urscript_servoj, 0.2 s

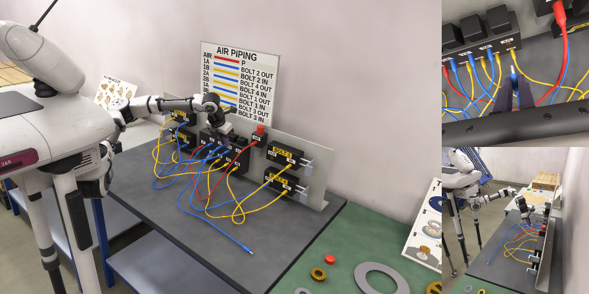R joints -44 106 80 100 -88 -83 -55, 820 -77 1087, 41 -3 -91, -6 -100 0, 11. Torso joints 650. Base. Camera -150 -853 1705, 69 57 -46, 65 -76 4
servoj([-0.7658, 1.8470, 1.3892, 1.7390, -1.5274, -1.4474, -0.9565])
rq_move(229)
set_torso([0.650])
set_base([0.000, 0.000, 0.0000])

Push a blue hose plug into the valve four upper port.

servoj([-0.7299, 1.7970, 1.4733, 1.6724, -1.4560, -1.3922, -0.9664])
rq_move(255)
set_torso([0.649])
set_base([0.000, 0.000, -0.0001])
